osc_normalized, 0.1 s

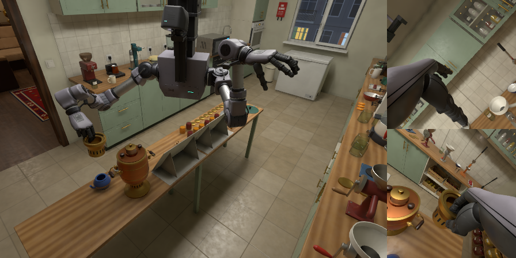R 495 -377 482, 3 4 -100, 50 86 5, 2, tips 15 38 123, 21 57 124, 5 54 124, -12 42 56, -28 40 51. L 511 433 867, 27 67 -69, -50 -51 -69, 96, tips 15 12 123, 26 -105 124, 5 -106 125, -16 -106 122, -40 -102 103. Base. Camera 1244 251 1117, -82 -12 -55, -17 99 4

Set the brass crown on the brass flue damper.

[-0.066, 0.064, 0.059, 0.000, 0.003, 0.057, 1.00, 0.000, 0.000, 0.000, 0.000, 0.000, 0.000, 0.000, 0.000, 0.000, 0.000, 0.000, 0.000, 0.000, 0.000, 0.000, 0.000, 0.000, 0.000, 0.000, 0.000, 0.000, -1.00, 0.000, 0.000, 0.000, 0.000, 0.000, 0.000, 0.000, 0.000, 0.000, 0.000, 0.000, 0.000, 0.000, 0.000, 0.000, 0.000, 0.000, 0.000]
